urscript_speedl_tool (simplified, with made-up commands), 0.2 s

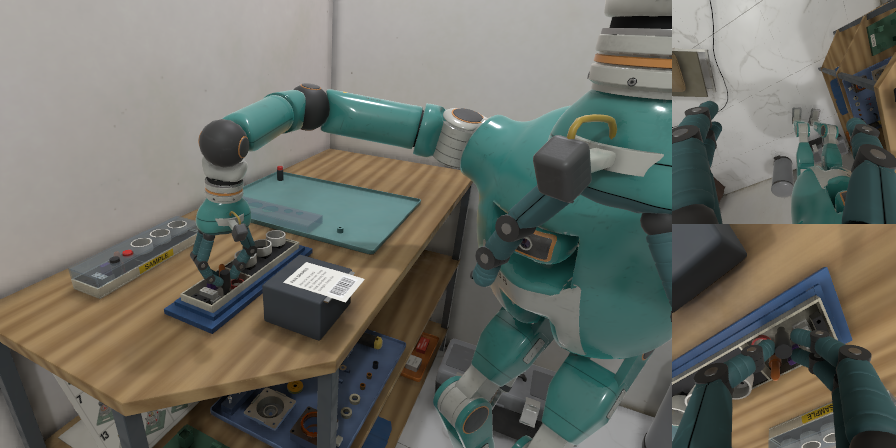R -185 400 642, -8 100 1, -82 -6 -57, 15, tips 0 -17 145, 12 15 146, -12 14 146. L 164 173 231, 0 100 0, -53 0 85, 126, tips 0 75 145, 12 -74 147, -12 -74 147. Base. Camera 462, 1 42 91, 100 -3 0

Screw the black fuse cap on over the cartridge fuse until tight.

right: speedl(in_tool([0.000, 0.000, 0.000, -0.11, 0.12, -1.97]), a=5)
right: rq_move(230)
right: set_thumb([0.000, 0.000, 0.000])
right: set_index([0.000, 0.000, 0.000])
right: set_middle([0.000, 0.000, 0.000])
left: speedl(in_tool([0.000, 0.000, 0.000, 0.00, 0.00, 0.00]), a=5)
left: rq_move(0)
left: set_thumb([0.000, 0.000, 0.000])
left: set_index([0.000, 0.000, 0.000])
left: set_middle([0.000, 0.000, 0.000])
set_base([0.000, 0.000, 0.00])
